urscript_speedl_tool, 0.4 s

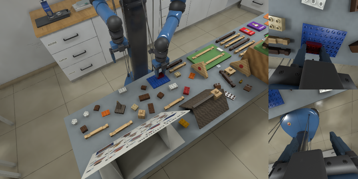R -140 598 698, 0 100 0, -92 0 -39, 94. L 94 712 646, 0 100 -1, -89 0 -46, 41. Base. Camera 750, -9 80 59, 99 11 0

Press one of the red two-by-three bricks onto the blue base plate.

speedl(in_tool([0.000, 0.000, 0.000, 0.00, 0.00, 0.00]), a=5) # right
rq_move(0) # right
speedl(in_tool([0.000, 0.000, 0.000, 0.00, 0.00, 0.00]), a=5) # left
rq_move(104) # left
set_base([0.000, 0.000, 0.000])
